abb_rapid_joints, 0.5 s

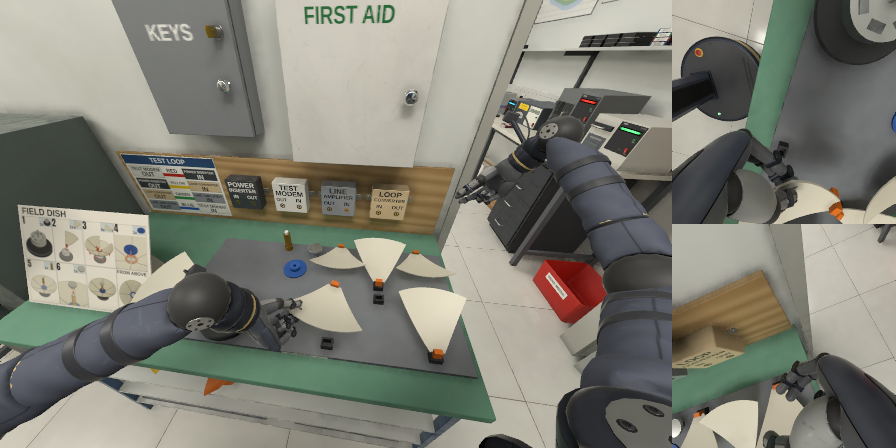R joints 61 69 -27 67 -96 96 -108, 553 -526 1151, 20 77 -60, 41 -62 -66, 41, tips 15 19 124, 23 75 125, 6 75 125, -10 40 66, -22 39 60. L joints 62 33 -69 128 -115 79 30, 422 -24 1030, 43 -81 -40, 30 -29 91, 0, tips 15 -40 124, 23 -51 125, 7 -53 125, -10 -43 56, -22 -41 51. Torso joints 743. Base. Camera 133 -26 1468, 76 -24 -61, -30 -95 0
T_ROB_R: MoveAbsJ [60.8,68.7,-26.9,67.2,-96.4,96.2,-108.0], vmax, fine, tool0;
T_ROB_R: g_MoveTo 41.2;
T_ROB_R: Set_thumb [15.3,19.0,123.9];
T_ROB_R: Set_index [23.4,75.1,124.9];
T_ROB_R: Set_middle [6.1,75.2,124.8];
T_ROB_R: Set_ring [-9.9,40.1,66.4];
T_ROB_R: Set_little [-21.7,39.3,59.8];
T_ROB_L: MoveAbsJ [62.1,33.4,-68.9,128.2,-114.5,79.2,30.0], vmax, fine, tool0;
T_ROB_L: g_MoveTo 0.0;
T_ROB_L: Set_thumb [14.6,-39.7,124.3];
T_ROB_L: Set_index [23.2,-51.0,125.1];
T_ROB_L: Set_middle [7.3,-53.5,125.0];
T_ROB_L: Set_ring [-10.1,-42.9,55.9];
T_ROB_L: Set_little [-21.8,-41.4,51.2];
Set_torso [743.4];
Set_base [0.0,0.0,0.0];

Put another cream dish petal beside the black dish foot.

T_ROB_R: MoveAbsJ [60.9,68.7,-26.9,67.2,-96.4,96.2,-108.0], vmax, fine, tool0;
T_ROB_R: g_MoveTo 41.4;
T_ROB_R: Set_thumb [15.4,18.7,123.9];
T_ROB_R: Set_index [23.4,75.3,124.9];
T_ROB_R: Set_middle [6.0,75.4,124.8];
T_ROB_R: Set_little [-21.5,39.3,59.8];
T_ROB_L: MoveAbsJ [61.8,53.4,-59.4,122.3,-90.9,76.2,-1.5], vmax, fine, tool0;
T_ROB_L: g_MoveTo 0.5;
T_ROB_L: Set_thumb [18.2,-60.3,115.7];
T_ROB_L: Set_index [21.3,-41.7,121.4];
T_ROB_L: Set_middle [5.7,-44.0,120.1];
T_ROB_L: Set_ring [-10.4,-42.3,56.0];
T_ROB_L: Set_little [-21.3,-41.0,51.6];
Set_base [-0.2,0.0,0.0];
